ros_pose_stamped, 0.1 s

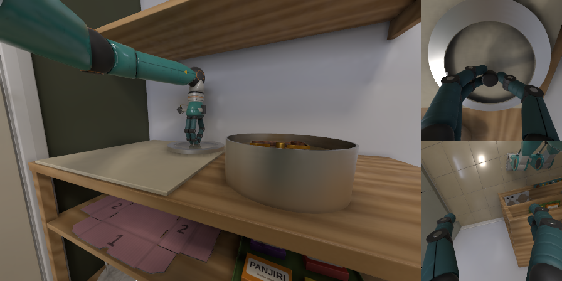R 248 -363 221, 0 1 -100, 0 100 1, 126, tips 0 -75 146, 12 74 147, -12 74 147. L 592 412 40, 0 0 -100, 99 17 0, 17, tips 0 17 145, 12 -16 146, -12 -19 146. Base. Head 34 9. Camera 169 53 121, 82 56 -15, 57 -83 0
right_pose: {position: {x: 0.2475, y: -0.3632, z: 0.2211}, orientation: {x: 0.001, y: 1.000, z: 0.003, w: 0.001}}
right_gripper: {position: 0.1261}
right_thumb: {thumb_x: 0.0000, thumb_y: -0.0749, thumb_z: 0.1456}
right_index: {index_x: 0.0115, index_y: 0.0736, index_z: 0.1467}
right_middle: {middle_x: -0.0115, middle_y: 0.0736, middle_z: 0.1467}
left_pose: {position: {x: 0.5922, y: 0.4120, z: 0.0403}, orientation: {x: -0.645, y: -0.764, z: -0.001, w: 0.001}}
left_gripper: {position: 0.0169}
left_thumb: {thumb_x: 0.0000, thumb_y: 0.0168, thumb_z: 0.1446}
left_index: {index_x: 0.0115, index_y: -0.0157, index_z: 0.1461}
left_middle: {middle_x: -0.0115, middle_y: -0.0187, middle_z: 0.1464}
base: {forward: 0.0000, left: 0.0000, turn_left: 0.000}
head: {pan: 0.601, tilt: 0.150}

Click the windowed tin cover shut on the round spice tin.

right_pose: {position: {x: 0.2473, y: -0.3634, z: 0.2211}, orientation: {x: 0.001, y: 1.000, z: 0.003, w: 0.001}}
left_pose: {position: {x: 0.5895, y: 0.4036, z: 0.0701}, orientation: {x: -0.645, y: -0.764, z: -0.001, w: 0.000}}
left_gripper: {position: 0.0020}
left_thumb: {thumb_x: 0.0000, thumb_y: -0.0045, thumb_z: 0.1341}
left_index: {index_x: 0.0115, index_y: 0.0004, index_z: 0.1394}
left_middle: {middle_x: -0.0115, middle_y: 0.0002, middle_z: 0.1395}
base: {forward: 0.0001, left: 0.0000, turn_left: 0.000}
